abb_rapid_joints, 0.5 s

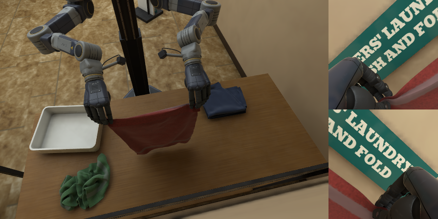R joints 22 96 -78 63 45 -53 46, 756 -105 542, 47 0 -88, 88 9 47, 0, tips 16 37 125, 18 52 126, 3 52 125, -13 47 121, -28 49 109. L joints 33 96 -77 65 54 -48 36, 757 194 542, 47 -1 -88, -88 9 -47, 2, tips 10 -36 124, 21 -52 126, 2 -54 127, -13 -48 122, -28 -49 109. Torso joints 758. Base. Camera 1066 32 1079, -50 9 -86, 20 98 -1
T_ROB_R: MoveAbsJ [22.1,95.8,-77.9,63.2,45.3,-53.3,46.2], vmax, fine, tool0;
T_ROB_R: g_MoveTo 0.3;
T_ROB_R: Set_thumb [16.5,36.5,124.9];
T_ROB_R: Set_index [18.5,51.9,125.9];
T_ROB_R: Set_middle [3.5,51.7,125.1];
T_ROB_R: Set_ring [-12.5,46.8,121.4];
T_ROB_R: Set_little [-27.5,48.9,109.4];
T_ROB_L: MoveAbsJ [33.3,95.7,-77.4,64.7,54.2,-47.7,36.2], vmax, fine, tool0;
T_ROB_L: g_MoveTo 1.8;
T_ROB_L: Set_thumb [9.7,-36.2,124.0];
T_ROB_L: Set_index [21.0,-52.0,125.8];
T_ROB_L: Set_middle [2.4,-54.0,126.5];
T_ROB_L: Set_ring [-13.0,-47.6,122.4];
T_ROB_L: Set_little [-28.0,-49.2,109.4];
Set_torso [757.6];
Set_base [0.0,0.0,0.0];

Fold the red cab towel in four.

T_ROB_R: MoveAbsJ [22.4,95.3,-78.0,63.8,44.7,-53.2,46.7], vmax, fine, tool0;
T_ROB_R: g_MoveTo 0.0;
T_ROB_R: Set_thumb [17.4,61.9,114.5];
T_ROB_R: Set_index [19.5,37.0,120.1];
T_ROB_R: Set_middle [4.2,45.7,121.9];
T_ROB_R: Set_little [-27.6,49.2,109.4];
T_ROB_L: MoveAbsJ [33.7,95.1,-77.5,65.5,53.4,-47.6,36.9], vmax, fine, tool0;
T_ROB_L: g_MoveTo 0.0;
T_ROB_L: Set_thumb [17.6,-60.9,114.3];
T_ROB_L: Set_index [20.3,-39.8,119.7];
T_ROB_L: Set_middle [4.4,-43.9,121.5];
T_ROB_L: Set_ring [-12.8,-47.2,122.0];
T_ROB_L: Set_little [-27.9,-50.0,109.4];
Set_base [0.2,0.2,0.0];
